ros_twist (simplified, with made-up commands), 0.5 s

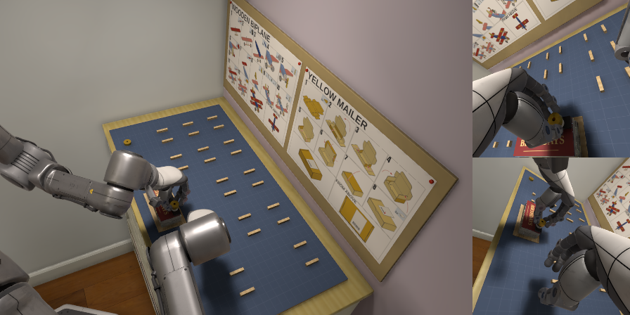R 461 -174 106, 1 0 -100, 50 86 0, 35, tips 14 25 134, 25 76 135, 7 77 135, -11 44 71. L 485 -10 76, 1 0 -100, -97 -23 -1, 16, tips 16 -34 134, 26 -66 135, 6 -66 135, -11 -47 60. Base. Camera 223 -576 868, 45 55 -70, 81 -58 7

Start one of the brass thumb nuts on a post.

right_twist: {linear: {x: 0.000, y: 0.001, z: 0.000}, angular: {x: 0.00, y: 0.00, z: 0.00}}
right_gripper: {position: 0.035}
right_thumb: {thumb_x: 0.000, thumb_y: 0.000, thumb_z: 0.000}
right_index: {index_x: 0.000, index_y: 0.000, index_z: 0.000}
right_middle: {middle_x: 0.000, middle_y: 0.000, middle_z: 0.000}
right_ring: {ring_x: 0.000, ring_y: 0.000, ring_z: 0.000}
left_twist: {linear: {x: 0.001, y: 0.000, z: -0.001}, angular: {x: 0.00, y: 0.01, z: -1.49}}
left_gripper: {position: 0.001}
left_thumb: {thumb_x: 0.000, thumb_y: 0.000, thumb_z: 0.000}
left_index: {index_x: 0.000, index_y: 0.000, index_z: 0.000}
left_middle: {middle_x: 0.000, middle_y: 0.000, middle_z: 0.000}
left_ring: {ring_x: 0.000, ring_y: 0.000, ring_z: 0.000}
cmd_vel: {linear: {x: 0.000, y: 0.000}, angular: {z: 0.000}}
